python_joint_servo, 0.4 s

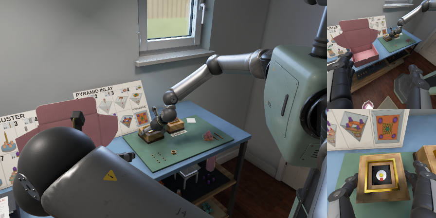R joints 67 57 -99 93 -50 -55 -107, 581 -470 57, 45 -50 -74, -73 -68 1, 96, tips 0 -58 145, 23 79 145, 0 56 146, -23 79 145. L joints 75 63 -55 89 -71 41 136, 577 238 419, 13 -86 -49, -99 -15 -1, 126, tips 0 76 145, 23 -74 147, 0 -74 147, -23 -74 147. Torso joints 873. Base. Camera 377 642 750, 11 -89 -44, -99 -13 2
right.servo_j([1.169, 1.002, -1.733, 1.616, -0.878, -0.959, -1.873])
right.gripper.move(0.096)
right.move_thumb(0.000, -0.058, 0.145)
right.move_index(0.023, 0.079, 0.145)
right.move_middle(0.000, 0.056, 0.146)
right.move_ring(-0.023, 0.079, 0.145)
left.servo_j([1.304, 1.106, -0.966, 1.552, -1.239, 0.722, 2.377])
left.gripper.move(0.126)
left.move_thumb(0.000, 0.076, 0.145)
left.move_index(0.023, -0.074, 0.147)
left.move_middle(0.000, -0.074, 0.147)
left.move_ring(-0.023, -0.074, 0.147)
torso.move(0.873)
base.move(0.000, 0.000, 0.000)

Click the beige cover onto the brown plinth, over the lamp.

right.servo_j([1.153, 0.981, -1.749, 1.568, -0.839, -0.929, -1.900])
right.gripper.move(0.081)
right.move_thumb(0.000, -0.029, 0.144)
right.move_middle(0.000, 0.011, 0.140)
left.servo_j([1.314, 1.092, -0.973, 1.536, -1.247, 0.718, 2.374])
torso.move(0.872)
